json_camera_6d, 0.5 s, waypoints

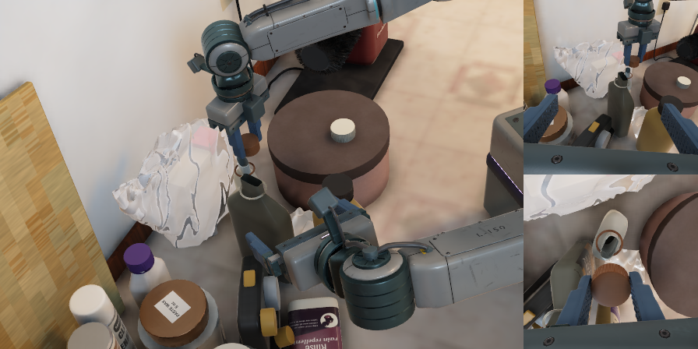R -26 -57 1269, 15 68 72, 59 -64 48, 38. L 43 63 930, -38 -27 89, 88 -40 25, 110. Camera 1110, -15 -68 -72
{"right": {"position": [-0.026, -0.057, 1.269], "rotation": [-0.790, -0.352, 0.502, 0.594, -0.643, 0.484], "gripper": 0.038}, "left": {"position": [0.043, 0.063, 0.930], "rotation": [-0.286, -0.876, -0.389, 0.880, -0.400, 0.255], "gripper": 0.110}}

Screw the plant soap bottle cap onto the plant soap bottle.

{"right": {"position": [-0.024, -0.051, 1.276], "rotation": [-0.790, -0.352, 0.502, 0.594, -0.643, 0.484], "gripper": 0.028}, "left": {"position": [0.044, 0.070, 0.937], "rotation": [-0.286, -0.876, -0.388, 0.880, -0.401, 0.255], "gripper": 0.110}}
